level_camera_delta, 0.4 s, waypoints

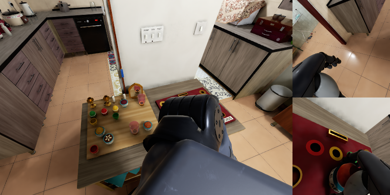R 346 677 527, 1 100 0, 6 0 100, 70, tips 15 4 125, 21 89 125, 4 89 125, -12 89 122, -27 90 109. L -469 429 -211, 0 100 0, 96 0 -29, 96, tips 15 12 123, 21 -106 124, 4 -106 125, -13 -107 122, -28 -104 102. Base. Head -61 47. Camera 726, 0 73 68, 100 0 0

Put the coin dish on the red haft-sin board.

R470480500500489500501t500499500i500500500m500501500r500500500l500500500 L500500500 B500500501
